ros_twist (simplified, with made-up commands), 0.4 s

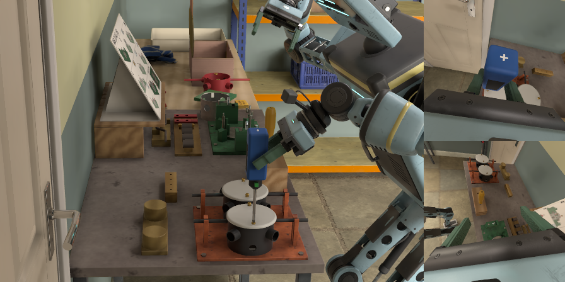R 324 -281 1170, 45 62 -64, 89 -24 40, 110. L 548 345 1063, 78 -14 -61, -18 -98 0, 42. Camera 950 1637 1630, -21 -91 -37, -98 22 2

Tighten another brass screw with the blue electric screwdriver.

right_twist: {linear: {x: 0.000, y: 0.000, z: 0.000}, angular: {x: 0.00, y: 0.00, z: 0.00}}
right_gripper: {position: 0.110}
left_twist: {linear: {x: -0.001, y: -0.005, z: 0.052}, angular: {x: 0.00, y: 0.00, z: 0.02}}
left_gripper: {position: 0.031}
